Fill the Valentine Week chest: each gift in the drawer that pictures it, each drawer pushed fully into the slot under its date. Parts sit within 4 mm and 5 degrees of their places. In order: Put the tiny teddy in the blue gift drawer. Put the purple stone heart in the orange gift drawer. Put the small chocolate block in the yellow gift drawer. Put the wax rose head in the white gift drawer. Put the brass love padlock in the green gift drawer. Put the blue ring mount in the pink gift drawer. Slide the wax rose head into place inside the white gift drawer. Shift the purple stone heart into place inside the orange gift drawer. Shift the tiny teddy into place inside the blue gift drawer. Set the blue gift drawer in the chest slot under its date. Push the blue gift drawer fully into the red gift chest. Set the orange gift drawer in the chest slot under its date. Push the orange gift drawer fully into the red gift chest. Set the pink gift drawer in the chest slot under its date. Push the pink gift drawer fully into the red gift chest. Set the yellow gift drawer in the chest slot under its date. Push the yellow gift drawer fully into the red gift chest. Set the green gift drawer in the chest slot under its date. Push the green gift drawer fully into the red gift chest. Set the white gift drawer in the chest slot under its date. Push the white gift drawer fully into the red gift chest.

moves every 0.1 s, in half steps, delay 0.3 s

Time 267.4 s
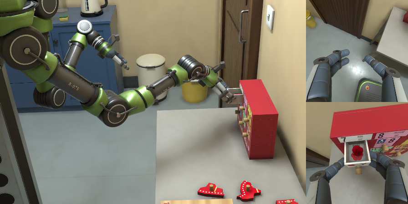C529 R565683590572570497497500400050t500467644i512534646m488534646e453653526 L453674656560576523536500407036t500527646i512474647m488474647e381676593

hold
hold
hold
hold
hold
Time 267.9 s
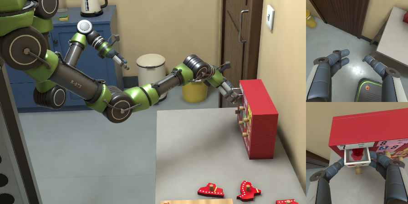C529 R568683590572570497497500400050t500467644i512534646m488534646e455652527 L453674656560576523536500407036t500527646i512474647m488474647e381676593

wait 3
Rt500512497i500489498m500489498
Rt500499500i500499500m500499500
Rt500499500i500501500m500501500
Rt500498500i500503500m500503500
Rt500498500i500504500m500504500
R498498497t500498500
Rt500498500
Rt500498500
R491498497t500498500
R479498497t500498501
R463498498
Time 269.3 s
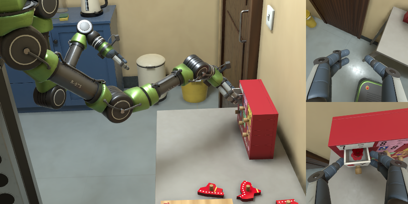C529 R568683590572570497497500400059t500462645i512539647m488539646e455652527 L453674656560576523536500407036t500527646i512474647m488474647e381676593

R448498498
R450498504501500504500t500509500i500492500m500492500
R460502512501498512500t500512500i500488500m500488500
R478504514502498513500t500508500i500493500m500493501
R492504510501498512500t500507498i500494499m500495499
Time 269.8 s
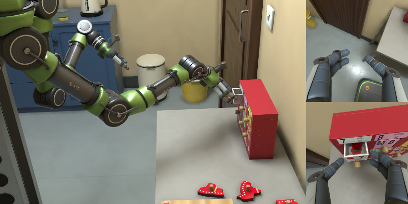C529 R561683590571570498497500400058t500462646i512537647m488537646e450656525 L453674656560576523536500407036t500527646i512474647m488474647e381676593

R503502505t500503500i500497500m500498500
R512498499t500506499i500495499m500495499
R519498497t500515496i500488498m500488498
R527498497t500502500i500498500m500499500
R532498498t500495502i500502501m500502501
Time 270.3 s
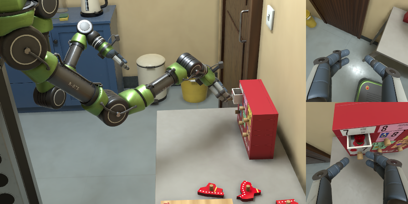C529 R560684592567574498498500400036t500473645i512527646m488528646e451654527 L453675656560576523536500407036t500527646i512474647m488474647e381676593

R535496498
R532498498
R527498497
R521498496i500501500
R515498497
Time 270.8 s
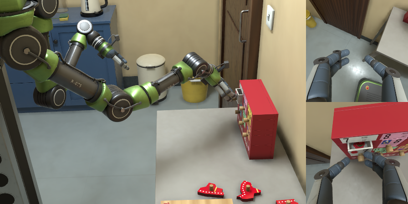C529 R566684592567574498498500400034t500474646i512525646m488526646e456650528 L453674656560576523536500407036t500527646i512474647m488474647e381676593

R511498498
hold
R501498497
hold
hold
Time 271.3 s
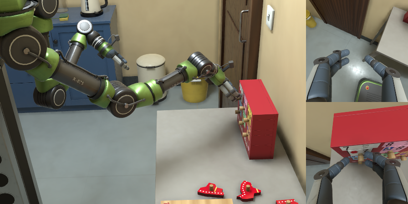C529 R569684592567574498498500400035t500473646i512525646m488526646e458648529 L453674656560576523536500407036t500527646i512474647m488474647e381676593

R486498497
R467498498t500496500i500505501m500504500
R437496499t500487500i500514501m500512501
R408492499t500480500i500521500m500520500
R383482501t500477500i500523500m500523500
R367476499
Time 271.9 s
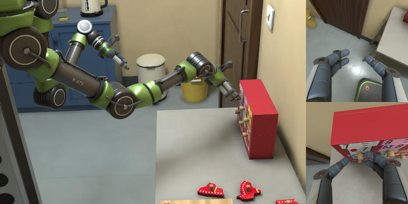C529 R567684592567575498498500400040t500471646i512528647m488528646e457649528 L453675656560577523536500407036t500527646i512474647m488474647e381676593

R365472499i500508499
R372472499
R393474499
R420480498
R450486497
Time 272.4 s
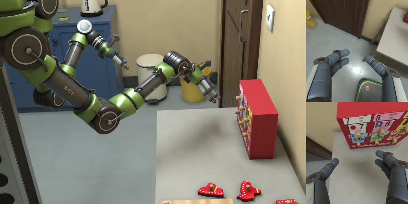C529 R542680593567574499498500400089t500446646i512553647m488552647e440662523 L453674656560576523536500407036t500527646i512474647m488474647e381676593

R473494499
hold
hold
hold
hold
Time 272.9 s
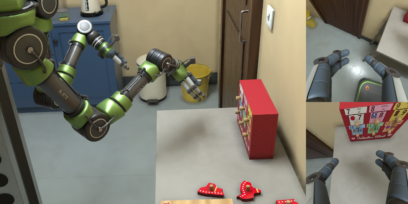C529 R532677593567574499498500400090t500446646i512553646m488553647e434666521 L453674656560576523536500407036t500527646i512474647m488474647e381676593

hold
hold
hold
hold
hold
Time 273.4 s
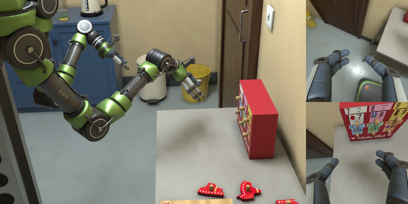C529 R532677593567574498498500400090t500446646i512553646m488553647e434666521 L453674656560576523536500407036t500527646i512474647m488474647e381676593

hold
hold
hold
hold
hold
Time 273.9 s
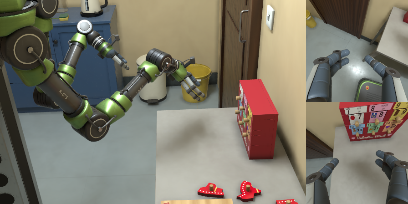C529 R532677593567574498498500400090t500446646i512553646m488553647e434666521 L453674656560576523536500407036t500527646i512474647m488474647e381676593

done
